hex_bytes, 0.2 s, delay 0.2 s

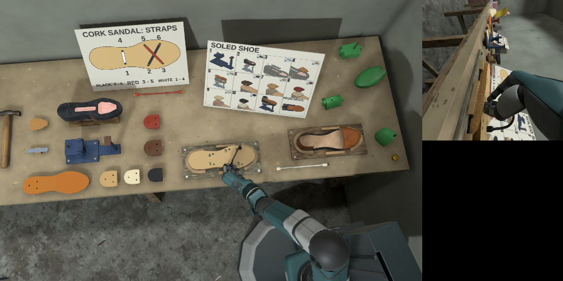R 79 1431 310, -1 68 74, -93 -28 24, 3, tips 13 33 124, 16 58 127, 6 43 73. Base. Camera 1482, 0 96 28, 100 0 0

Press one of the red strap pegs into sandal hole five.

84480276482381D722D868008008008157B87F9800800800800800800
